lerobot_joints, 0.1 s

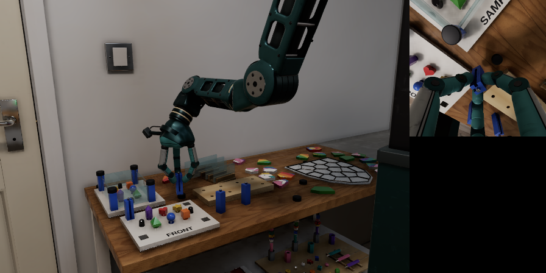R joints 1 16 76 40 -92 88, 470 62 82, 1 0 -100, 2 -100 0, 17, tips 0 -17 152, 14 8 152, -15 9 152. Torso joints 806. Base. Camera -234 516 381, 77 -60 -22, -62 -78 -3
{"j1.pos": 1.1, "j2.pos": 15.7, "j3.pos": 75.6, "j4.pos": 39.8, "j5.pos": -92.1, "j6.pos": 88.5, "grip.pos": 11, "thumb_x.pos": 0.0, "thumb_y.pos": -16.6, "thumb_z.pos": 152.1, "index_x.pos": 13.8, "index_y.pos": 7.9, "index_z.pos": 152.0, "middle_x.pos": -15.4, "middle_y.pos": 8.9, "middle_z.pos": 151.8, "t1.pos": 805.9, "forward.pos": 0.0, "left.pos": 0.0, "turn_left.pos": 0.0}

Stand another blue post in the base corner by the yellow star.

{"j1.pos": 0.0, "j2.pos": 13.6, "j3.pos": 78.1, "j4.pos": 38.6, "j5.pos": -102.0, "j6.pos": 77.9, "grip.pos": 1, "thumb_x.pos": 0.0, "thumb_y.pos": -8.6, "thumb_z.pos": 148.6, "index_x.pos": 3.9, "index_y.pos": 2.6, "index_z.pos": 146.9, "middle_x.pos": -5.1, "middle_y.pos": 3.3, "middle_z.pos": 146.4, "t1.pos": 805.9, "forward.pos": 0.0, "left.pos": 0.0, "turn_left.pos": 0.0}
